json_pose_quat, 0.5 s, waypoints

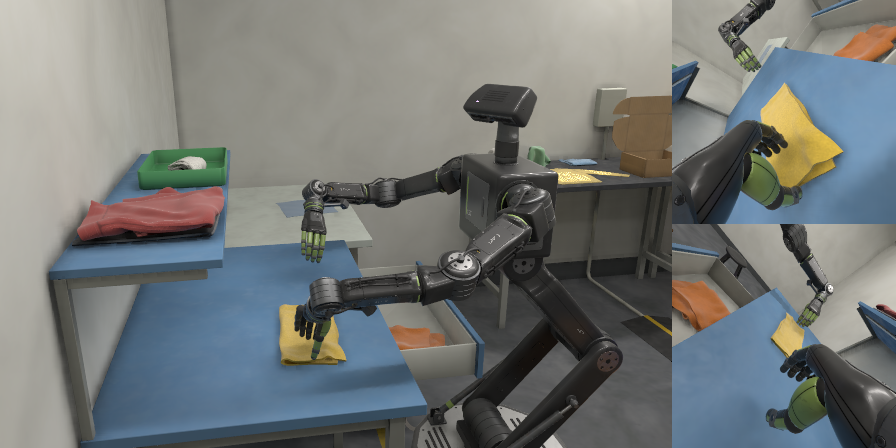R 550 -166 904, 19 20 -96, -4 98 20, 57, tips 15 11 125, 21 83 125, 4 83 125, -13 83 121, -28 86 109. L 606 298 864, 20 -11 -97, 8 99 -10, 59, tips 15 -10 124, 21 -84 126, 4 -83 126, -13 -84 121, -28 -86 110. Base. Camera 725 1529 1574, -13 -94 -31, -99 15 -1
{"right": {"position": [0.550, -0.166, 0.904], "rotation": [0.099, -0.010, 0.990, 0.101], "gripper": 0.057, "thumb": [0.015, 0.011, 0.125], "index": [0.021, 0.083, 0.125], "middle": [0.004, 0.083, 0.125], "ring": [-0.013, 0.083, 0.121], "little": [-0.028, 0.086, 0.109]}, "left": {"position": [0.606, 0.298, 0.864], "rotation": [0.103, 0.033, 0.993, -0.053], "gripper": 0.059, "thumb": [0.015, -0.010, 0.124], "index": [0.021, -0.084, 0.126], "middle": [0.004, -0.083, 0.126], "ring": [-0.013, -0.084, 0.121], "little": [-0.028, -0.086, 0.110]}, "base": [0.000, 0.000, 0.000]}

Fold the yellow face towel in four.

{"right": {"index": [0.021, 0.082, 0.125], "little": [-0.028, 0.085, 0.109]}, "left": {"position": [0.606, 0.298, 0.858], "rotation": [0.104, 0.033, 0.992, -0.059], "gripper": 0.057, "thumb": [0.015, -0.013, 0.124], "index": [0.021, -0.083, 0.126], "middle": [0.004, -0.082, 0.126], "ring": [-0.012, -0.084, 0.121]}}
